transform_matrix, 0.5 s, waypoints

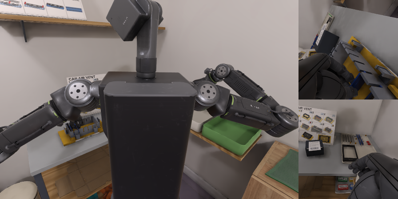R 324 -268 286, -11 51 -85, 98 18 -2, 81, tips 13 -10 103, 18 89 104, 3 90 105, -11 90 102, -24 88 86. L 362 380 56, 23 16 -96, -56 83 0, 1, tips 13 -33 105, 20 -46 106, 5 -46 106, -8 -35 53, -18 -33 48. Base. Camera -425 34 578, 91 -9 -40, -8 -100 4
right matrix: -0.144 0.983 -0.110 0.324 0.840 0.180 0.512 -0.268 0.523 -0.018 -0.852 0.286; gripper: 0.081; thumb: 0.013 -0.010 0.103; index: 0.018 0.089 0.104; middle: 0.003 0.090 0.105; ring: -0.011 0.090 0.102; little: -0.024 0.088 0.086
left matrix: -0.795 -0.560 0.232 0.362 -0.536 0.829 0.159 0.380 -0.282 0.002 -0.959 0.056; gripper: 0.001; thumb: 0.013 -0.033 0.105; index: 0.020 -0.046 0.106; middle: 0.005 -0.046 0.106; ring: -0.008 -0.035 0.053; little: -0.018 -0.033 0.048
base: 0.000 0.000 0.000

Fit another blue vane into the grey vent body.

right matrix: -0.144 0.983 -0.110 0.324 0.840 0.180 0.512 -0.268 0.523 -0.019 -0.852 0.286
left matrix: -0.795 -0.560 0.233 0.362 -0.537 0.829 0.159 0.380 -0.282 0.002 -0.959 0.043; thumb: 0.013 -0.032 0.105; index: 0.020 -0.047 0.106; middle: 0.005 -0.047 0.106; ring: -0.008 -0.035 0.052
